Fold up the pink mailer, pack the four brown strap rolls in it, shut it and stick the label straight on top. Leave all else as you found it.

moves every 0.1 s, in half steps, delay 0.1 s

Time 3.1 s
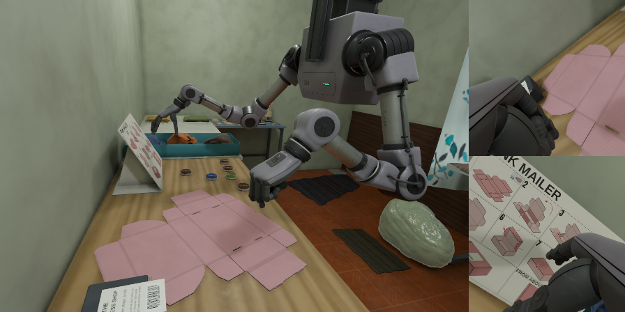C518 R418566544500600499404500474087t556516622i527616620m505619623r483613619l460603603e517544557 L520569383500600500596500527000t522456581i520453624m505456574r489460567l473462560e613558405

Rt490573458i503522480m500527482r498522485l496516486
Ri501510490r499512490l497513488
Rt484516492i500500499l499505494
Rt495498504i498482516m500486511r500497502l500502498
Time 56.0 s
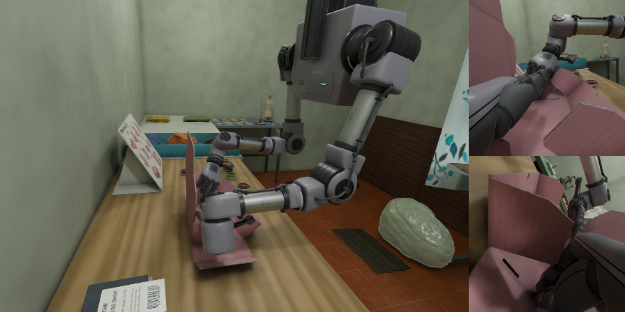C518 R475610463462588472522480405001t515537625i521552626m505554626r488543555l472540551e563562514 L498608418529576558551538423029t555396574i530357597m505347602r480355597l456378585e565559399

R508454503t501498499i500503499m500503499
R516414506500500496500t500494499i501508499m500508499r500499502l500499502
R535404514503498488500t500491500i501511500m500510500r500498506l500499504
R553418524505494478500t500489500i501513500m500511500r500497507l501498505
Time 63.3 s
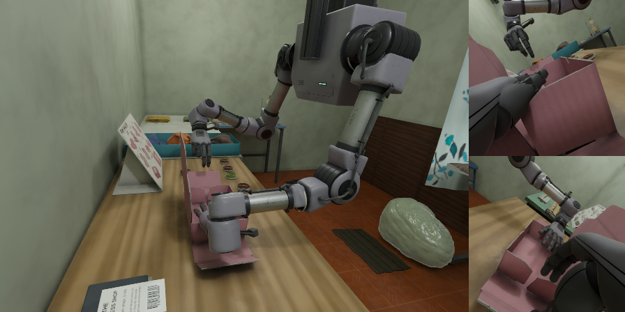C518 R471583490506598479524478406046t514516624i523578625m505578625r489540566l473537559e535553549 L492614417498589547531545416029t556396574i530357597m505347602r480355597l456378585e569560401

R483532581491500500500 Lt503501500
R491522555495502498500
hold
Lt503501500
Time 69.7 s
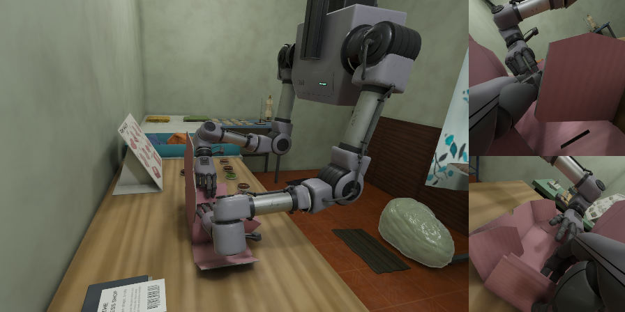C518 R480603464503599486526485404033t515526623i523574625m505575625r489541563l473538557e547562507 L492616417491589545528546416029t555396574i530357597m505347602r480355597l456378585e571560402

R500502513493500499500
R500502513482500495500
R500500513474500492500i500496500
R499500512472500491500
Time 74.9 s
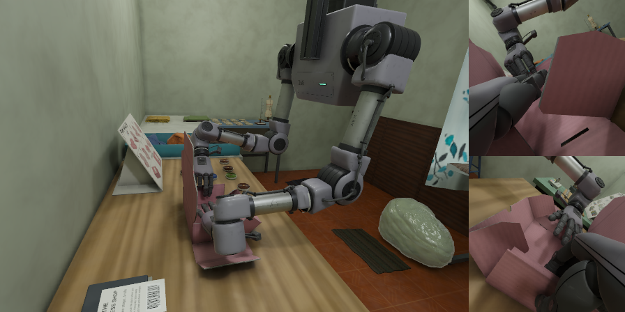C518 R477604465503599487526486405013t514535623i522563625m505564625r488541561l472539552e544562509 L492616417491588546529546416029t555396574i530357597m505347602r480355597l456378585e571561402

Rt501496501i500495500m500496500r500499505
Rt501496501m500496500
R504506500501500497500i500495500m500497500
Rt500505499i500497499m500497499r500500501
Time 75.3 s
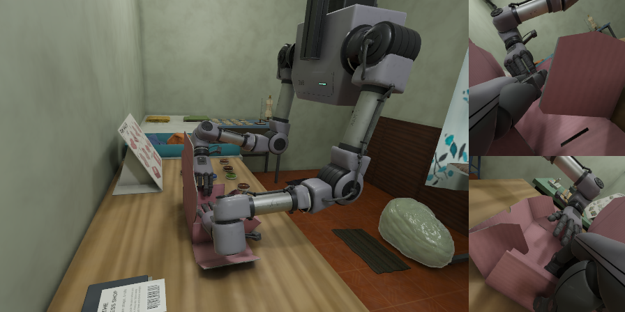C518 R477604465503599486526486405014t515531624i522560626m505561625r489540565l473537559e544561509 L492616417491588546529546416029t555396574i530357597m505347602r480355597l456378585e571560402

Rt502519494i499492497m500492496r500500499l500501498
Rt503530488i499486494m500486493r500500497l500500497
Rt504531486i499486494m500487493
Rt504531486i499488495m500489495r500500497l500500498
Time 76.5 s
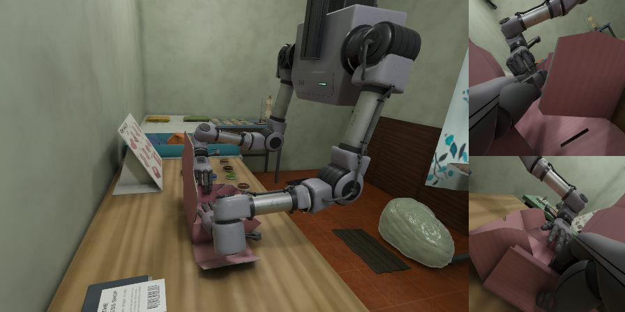C518 R477603466509595469525467409003t515539623i521557625m505558625r488542557l473539552e541561519 L492616417491588546529546416029t555396574i530357597m505347602r480355597l456378585e571560402

R503502492528500507500t505527486i499484492m500485492l500501499 L506510499
R503502492528500507500
R502500495518500505500
Rt505529486i499486494m500488494l500501499
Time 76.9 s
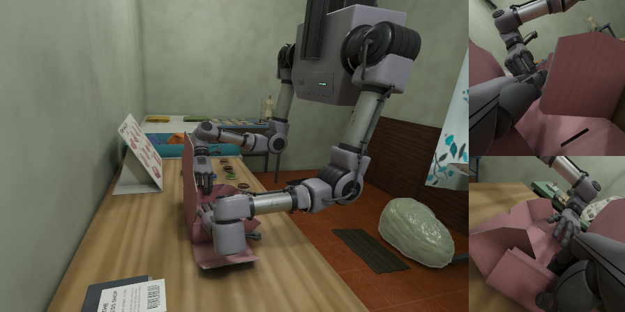C518 R477604465504599485526485405003t515537623i521555624m505556624r488543556l472539551e543562511 L492616417491588546529546416029t555396574i530357597m505347602r480355597l456378585e571560402

hold
hold
R500506500
R500512500503500501500
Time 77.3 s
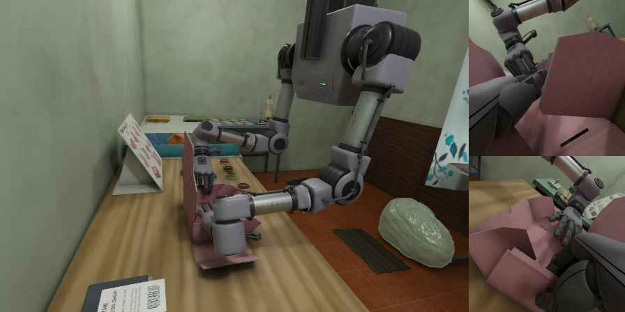C518 R477604465504599486526486405003t515537623i521555624m505556624r488543556l472540550e544561509 L492616417491588546529546416029t555396574i530357597m505347602r480355597l456378585e571560402

R502518499504500500500
R502522499504502500500
R502528499504502500500
R502534499
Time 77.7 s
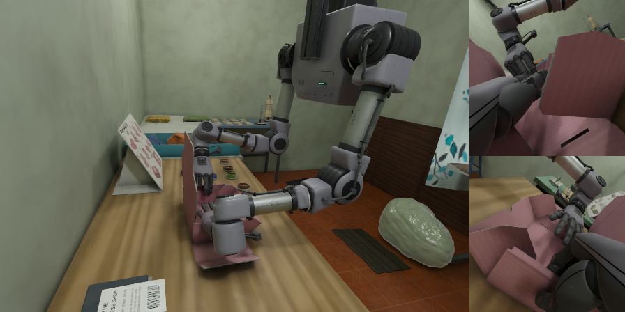C518 R477604465502599488526488404003t515538623i521555624m505556624r488543556l472540550e544561508 L492616417491588546529546416029t555396574i530357597m505347602r480355597l456378585e571560402

R503534501504500498500
hold
hold
hold
Rt501515494i499493497m500493497
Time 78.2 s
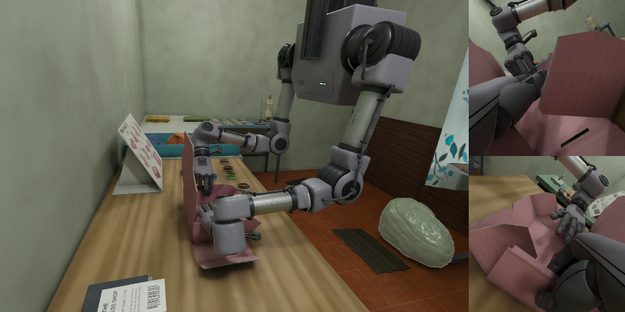C518 R477604465501599489527489404003t516538623i521556624m505556624r488543555l472540550e545561507 L492616417491588546529546416029t555396574i530357597m505347602r480355597l456378585e571560402

R502534499t499500500i500499500m500499500
R502536499t500499500i500501500m500501500
Rr500500501
R503534505t501502499i500502500m500502500
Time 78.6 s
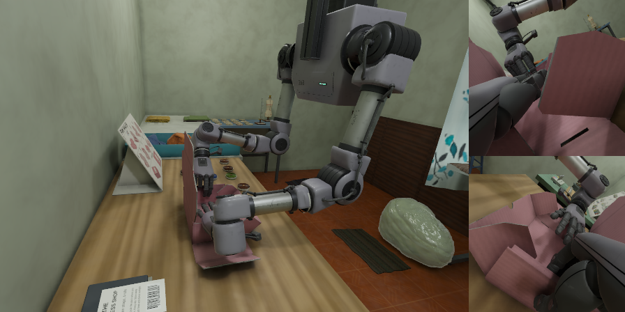C518 R477605465499599488527489404008t516533624i521556624m505557624r488543553l472540550e545561506 L492616417491589546529546416029t555396574i530357597m505347602r480355597l456378585e571560402

R503534505t500503499m500501500r500500501
Rr500500502
R503534507t500505499
hold
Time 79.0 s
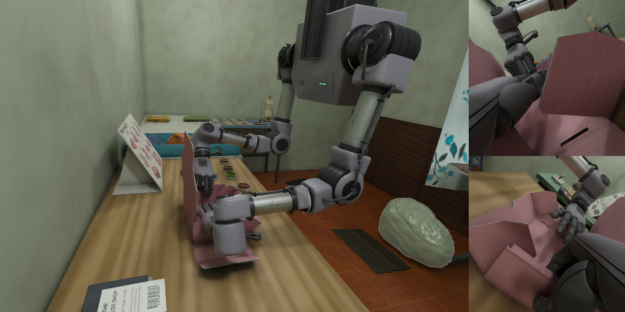C518 R477605464498599488528489404010t516532624i521557624m505558624r488543552l472540550e546561506 L492616417491589546529546416029t555396574i530357597m505347602r480355597l456378585e571560402

Rt500506498
R503530507t500504498i500503500m500503500r500501503
R503520507t500502499i500505501m500505501r500500508l500499503
R503508507t499500500i501506501m500505501r500499513l500499504
R503496505505502491500t499499500m500504501r500499514l500499504
R504488503508502494500t499497501r500500510l500499505
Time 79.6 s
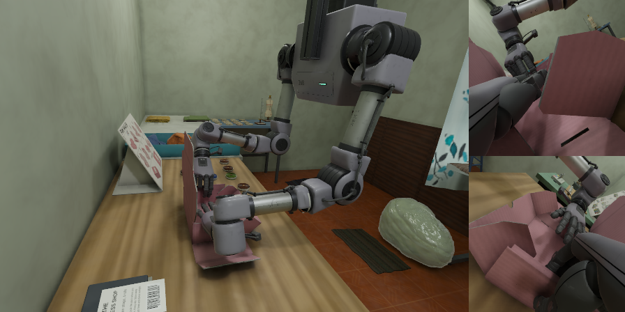C518 R476605465499599489527490404014t516533623i522562625m505562624r488542557l472539553e545561506 L492616417491588546529546416029t555396574i530357597m505347602r480355597l456378585e571561402

R504482498514502496500t500497501i500501500r500501511l500499504
R503478496518500500500t500497501i500501500r500499505l500499504
R502486499r500498499
R503496501506500499500
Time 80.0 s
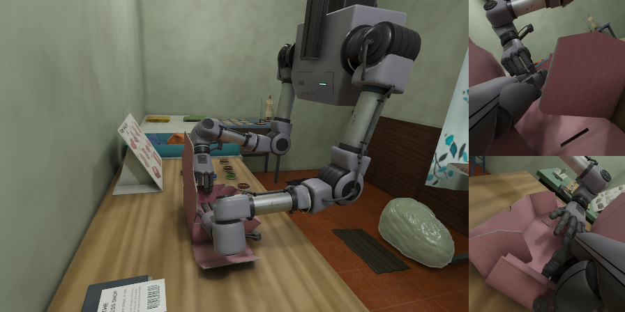C518 R477601465500600498526498403019t515530624i522564625m505564625r489542571l473538558e545561501 L492616417491588546529546416029t555396574i530357597m505347602r480355597l456378585e571561402

Rr500499496
R502502499500500500500r500500498
Rt500502500i500499500m500499500
R500502500t500505500i500496500m500496500
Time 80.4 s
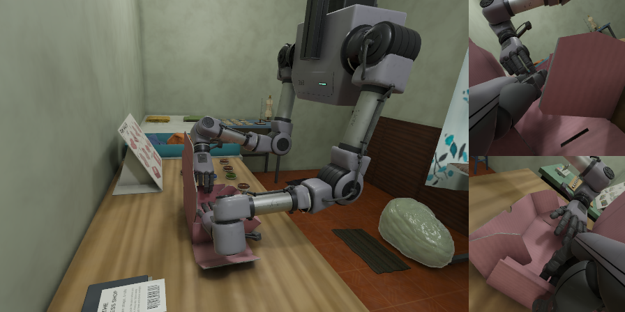C518 R477600465500600500526500403020t515529624i522565625m505564625r489540567l473538559e545560499 L492616417491588546529546416029t555396574i530357597m505347602r480355597l456378585e571560402

R498502501500498500500
R496500502t500504500i500495500m500496500
R496500502t500504500i500495500m500496500
R496500500500498500500t500504500i500495500m500496500
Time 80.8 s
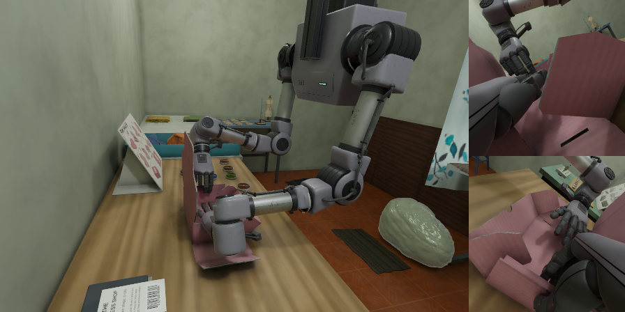C518 R477600465500600500527500404012t515534624i522561625m505560625r489540566l473538559e545560499 L492616417491588546529546416029t555396574i530357597m505347602r480355597l456378585e571560402

Rt500504500i500495500m500496500
R496502500t500501500i500499500m500500499
R498502501500498500500t501514495i500494497m500495497r500500498l500500499
R496502502t503526488i499488494m500489494r500500497l500500497
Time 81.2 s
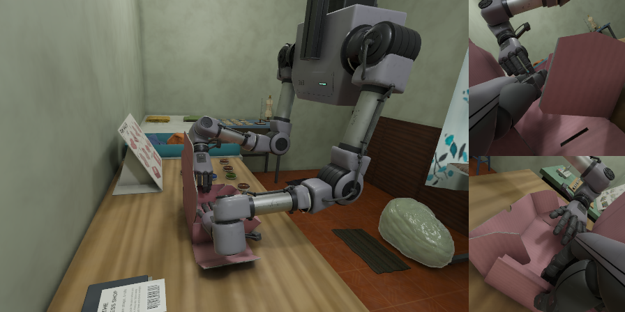C518 R476600465500600500528500404007t515535625i521557626m505558625r489540566l473538559e544560499 L492616417491588546529546416029t555396574i530357597m505347602r480355597l456378585e571560402

Rt504533483i499483492m500485492r500500497
R497500499r500500497
Rm500485493r500500497l500500498
Rr500500497l500500498
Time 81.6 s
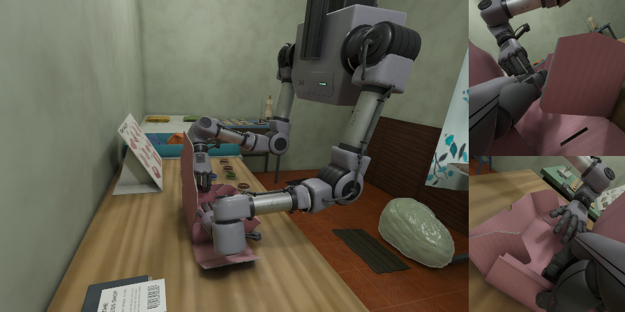C518 R475600465500600500529500404003t514538624i521556625m505557624r489540563l473538556e543560499 L492616417491588546529546416029t555396574i530357597m505347602r480355597l456378585e571560402

Rr500500497l500500498
R501500502490500498500t505531484r500501497l500501498
R500500504481500493500
R501500506477500493500r500501498l500501498
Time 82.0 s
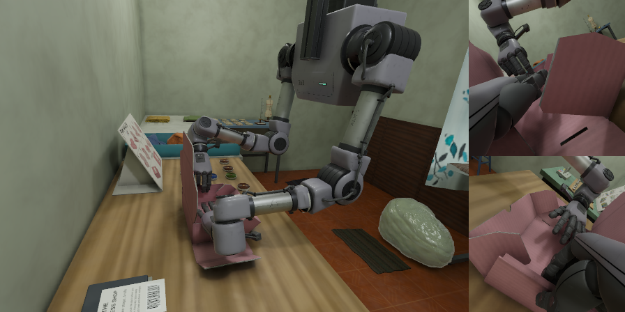C518 R475600465501600497529497404003t514538624i521556625m505556624r489541559l473538554e542560501 L492616417491588546529546416029t555396574i530357597m505347602r480355597l456378585e571560402

R500500504474500492500
R500498504474500492500
R498498505474500492500m500485492r500501499l500501499
R498498505477500493500
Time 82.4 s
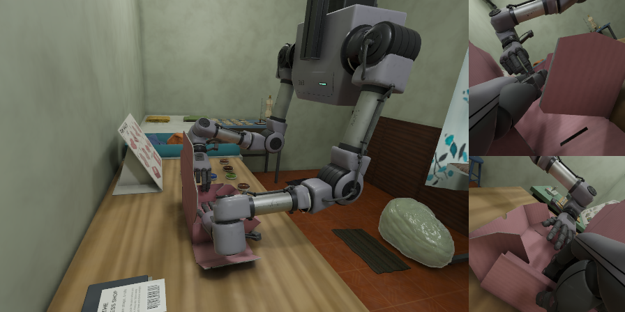C518 R475600465506598480528479406003t514539623i521557625m505557625r488541557l472539552e540561513 L492616417491588546529546416029t555396574i530357597m505347602r480355597l456378585e571560402

R498500505477500493500
R500500504474500492500t505529486i499482492m500483490r500501499
R500500504474500492500
R500500504474500492500
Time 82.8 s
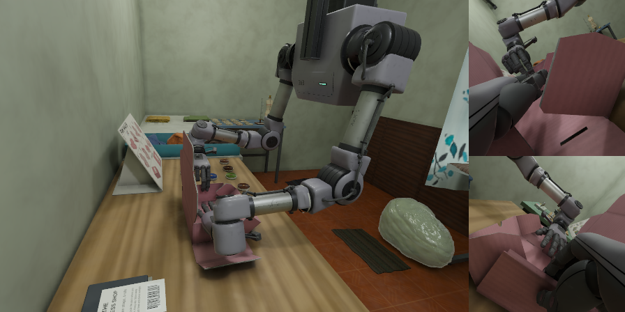C518 R475599466511593464527462412003t514540623i521558625m505558626r488543556l472540551e537561522 L492616417491588546529546416029t555396574i530357597m505347602r480355597l456378585e571560402

R500498504474502492500
R500498504
Rt505527487i498479491m500481489l500500499
hold
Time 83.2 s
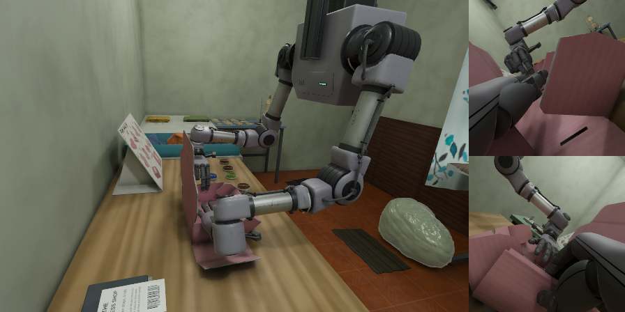C518 R475599466515586451524448418003t514541623i522559626m505559626r488543556l472540551e535560528 L492616417491588546529546416029t555396574i530357597m505347602r480355597l456378585e571560402

hold
R501500502488498497500
R500502504480498494500
R501504506474500492500
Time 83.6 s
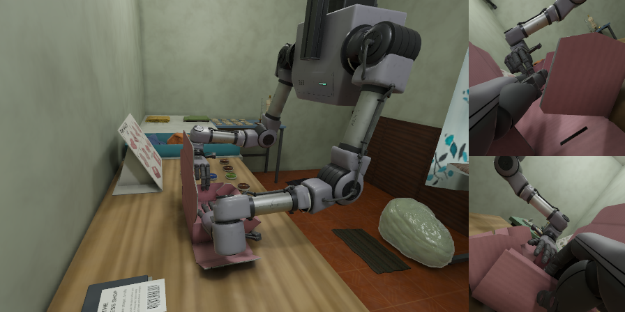C518 R475599466516583447524445420004t514540623i522560626m505559626r488543556l472540550e535559528 L492616417491588546529546416029t555396574i530357597m505347602r480355597l456378585e571560402

R501502506474500492500t506526488m500480488
R500502504474500492500
R500502504475500494500
R500500504482500495500
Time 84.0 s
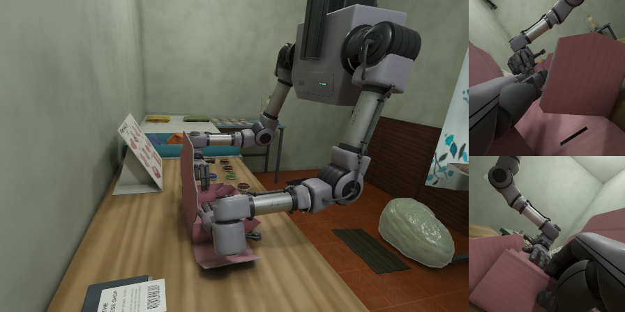C518 R474600467519574435521433429006t514540623i522562626m505560627r488543556l472540550e532558531 L492616417491588546529546416029t555396574i530357597m505347602r480355597l456378585e571560402

R501496502
Rt506526488m500478486
hold
Rt505520492i498481494m500484491
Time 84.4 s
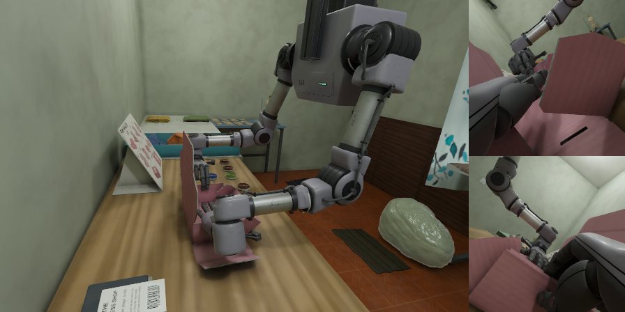C518 R474600467520572434520431431006t514540623i522563627m505560627r488543556l472540550e531558532 L492616417491588546529546416029t555396574i530357597m505347602r480355597l456378585e571560402

Rt502507498i499493498m500494497
Rt500499500i500499500m500501500
Ri500500499
Rm500501500
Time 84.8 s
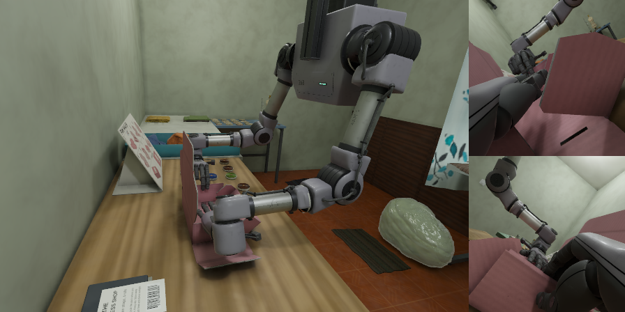C518 R474600467520571432520429432011t514537623i522565627m505562628r488543556l472540550e530558532 L492616417491588546529546416029t555396574i530357597m505347602r480355597l456378585e571560402

Rt500501499i500500499m500501499
Rt500499500i500502500m500502499
Rt501493500i500505500m500506498r500499503l500499503
Rt501490501i500504500m500506498r500497506l500499504
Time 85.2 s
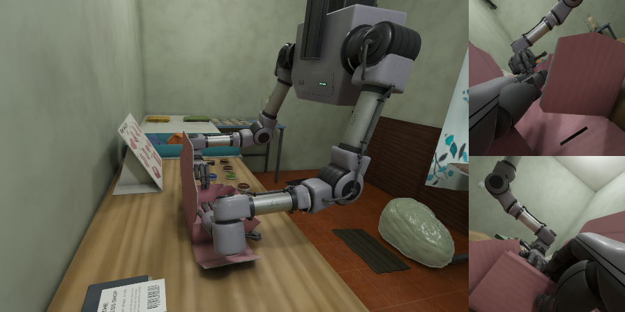C518 R474600467520570431520428433014t514535623i522566626m505564627r488543556l472540551e530558532 L492616417491588546529546416029t555396574i530357597m505347602r480355597l456378585e571560402

Rt501490501i500500499m500503498r500497506l500499504
Rt500496501m500499499r500498506l500499505
Ri500497499r500500505l500499504
Rl500499504
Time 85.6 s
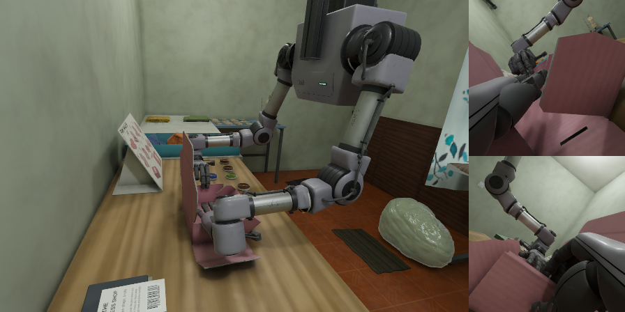C518 R474600467521570431520428433026t515526624i522567626m505567625r489540563l473538556e530558532 L492616417491588546529546416029t555396574i530357597m505347602r480355597l456378585e571560402

R501498497512498503500t500501500r500500502
R500494496526498508500
R500492496531498510500
R500494496531500510500
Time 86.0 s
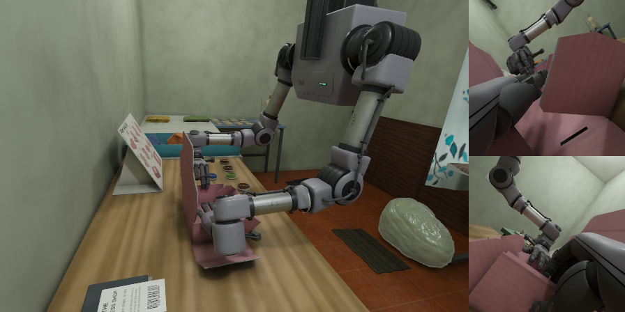C518 R474599466519578440523437426024t515527624i522566625m505567625r489540566l473538559e532558531 L492616417491588546529546416029t555396574i530357597m505347602r480355597l456378585e571560402

R500494496531500510500
R501494493531500510500
R501494493531498510500
R499494494531498510500
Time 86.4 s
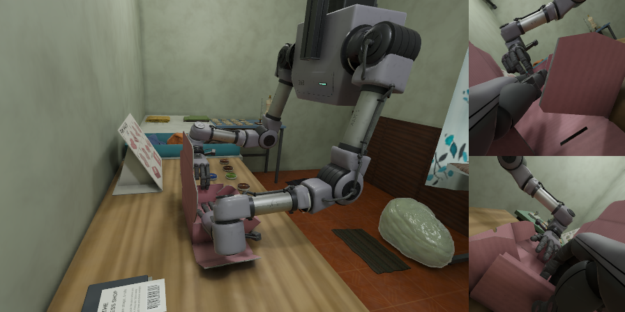C518 R474598466513590459527457414024t515527624i522566625m505567625r489540566l473538559e535560525 L492616417491588546529546416029t555396574i530357597m505347602r480355597l456378585e571560402

R500492496531498510500
R500494496528500509500
R501496497518500505500
hold
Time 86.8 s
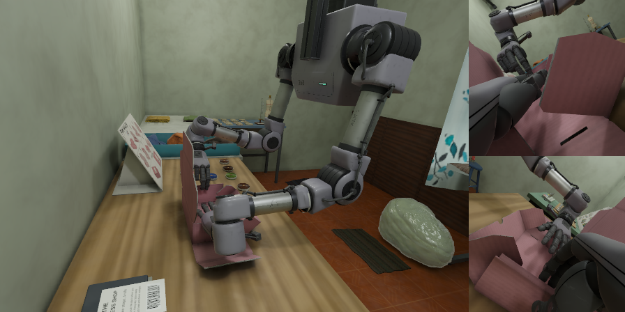C518 R474597465507597479530478407024t515527624i522566625m505567625r489540566l473538559e538561514 L492616417491588546529546416029t555396574i530357597m505347602r480355597l456378585e571560402

hold
hold
hold
hold
R498500501
